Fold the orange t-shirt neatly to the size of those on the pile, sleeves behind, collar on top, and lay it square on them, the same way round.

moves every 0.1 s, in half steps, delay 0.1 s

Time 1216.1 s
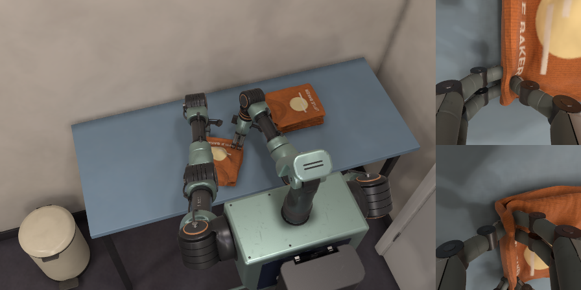C556 R519893518481597484477480405003t500491643i512511645m488511645e565840456 L487893526510599507477509403004t500509643i512488646m488488646e488828442

R497498498494514501500 L500498510506514505500
R495496496496514499500 L500498510506514505500
R495496496496514499500 L501496511506514505500
R495498496494514501500 L501496508506514505500
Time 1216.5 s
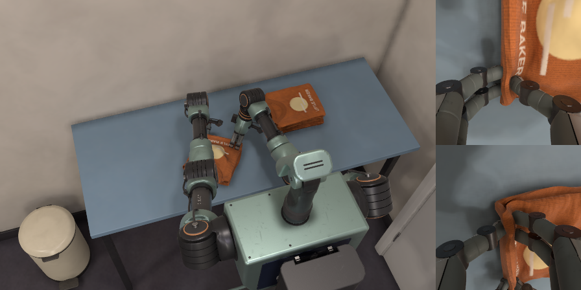C556 R518893518479596483468477408003t500491643i512511645m488511645e565840456 L487893529507599510467512406003t500509643i512488646m488488646e488825444

R497498498494514501500 L503496510506514505500
R495498496494514501500 L503498510506514505500
R495498496494514501500 L501496508506514505500
R495498496494514501500 L501498506506512505500
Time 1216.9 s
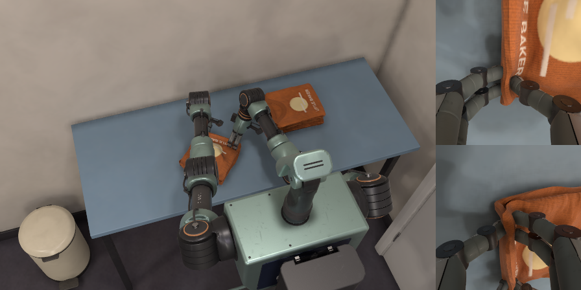C556 R517893518477595481458473413003t500491643i512511645m488511645e565839457 L487893532505599513457514411003t500509643i512488646m488488646e488823445

R497496498496512502500 L502496507508510503500
R497496498497510500500 L502496504506510502500i500516493
R498498496497508500500 L500496503505508504500
R498498496497506500500 L502498501503506502500
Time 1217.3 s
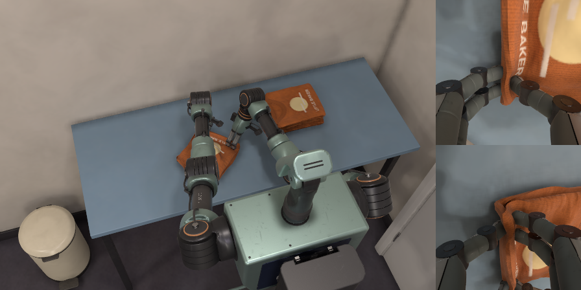C556 R516892518475595480451470418003t500491643i512511645m488511645e566839458 L487892534503598517450517415003t500508643i512488646m488488646e488823445

R500498497 L501498498503504502500
R500498497500502500500
hold
hold
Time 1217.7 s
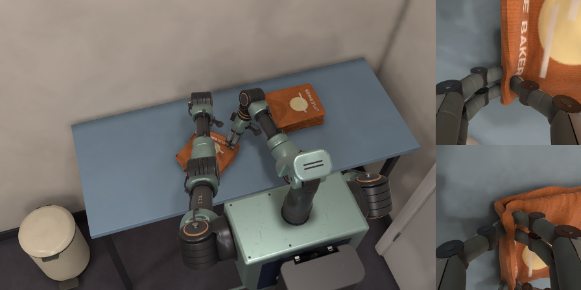C556 R515893518474595480450469419003t500491643i512511645m488511645e566839458 L487893535502598519448517416003t500508643i512488646m488488646e489823445

hold
hold
hold
L499496494
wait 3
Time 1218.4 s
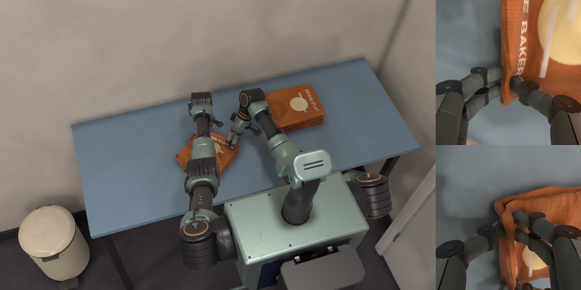C556 R515893518474595480450469419003t500491643i512511645m488511645e566839458 L487892535502598519448517416003t500508643i512488646m488488646e489824444

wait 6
B500501499
B502506492
B505516480
B508528465
R496498499 B512540451
